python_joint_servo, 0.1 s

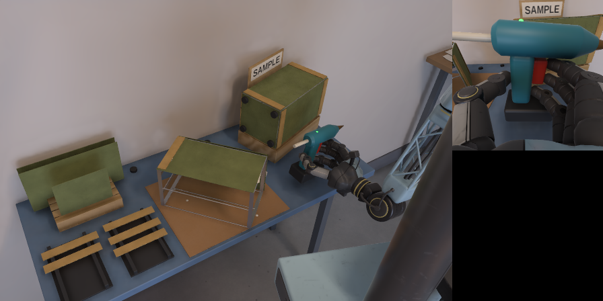R joints 42 70 14 127 121 84 -104, 671 -56 124, 90 43 -3, 43 -90 -11, 56, tips 0 -40 175, 30 39 178, 0 39 178, -30 16 178. Torso joints 570. Base. Camera -243 426 986, 74 -16 -65, -19 -98 3
arm.servo_j([0.726, 1.224, 0.249, 2.211, 2.110, 1.473, -1.823])
arm.gripper.move(0.056)
arm.move_thumb(0.000, -0.040, 0.175)
arm.move_index(0.030, 0.039, 0.178)
arm.move_middle(0.000, 0.039, 0.178)
arm.move_ring(-0.030, 0.016, 0.178)
torso.move(0.570)
base.move(0.000, 0.000, 0.000)

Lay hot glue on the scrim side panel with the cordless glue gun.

arm.servo_j([0.748, 1.153, 0.164, 2.166, 1.813, 1.377, -1.528])
arm.gripper.move(0.041)
arm.move_thumb(0.000, -0.031, 0.174)
arm.move_index(0.030, 0.034, 0.177)
arm.move_middle(0.000, 0.035, 0.177)
arm.move_ring(-0.030, 0.010, 0.176)
